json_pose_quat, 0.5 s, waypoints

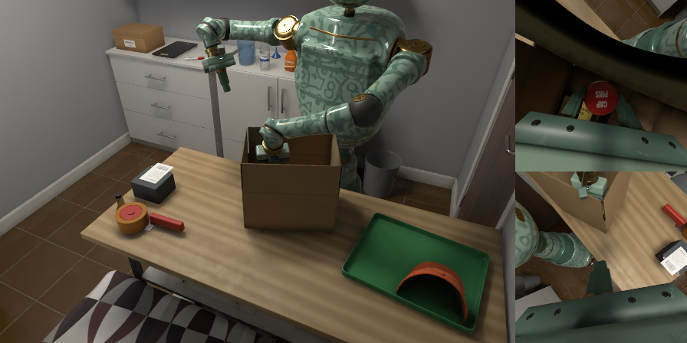R 355 -302 351, 10 42 -90, 97 -23 0, 0. L 401 -55 116, -21 -20 -96, -71 70 1, 53. Base. Camera 1260 617 919, -61 -53 -60, -64 77 -2
{"right": {"position": [0.355, -0.302, 0.351], "rotation": [0.137, -0.765, -0.604, -0.175], "gripper": 0.000}, "left": {"position": [0.401, -0.055, 0.116], "rotation": [0.138, 0.382, -0.912, 0.052], "gripper": 0.053}, "base": [0.000, 0.000, 0.000]}

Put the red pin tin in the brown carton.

{"left": {"position": [0.402, -0.055, 0.027], "rotation": [0.136, 0.382, -0.912, 0.058], "gripper": 0.065}}
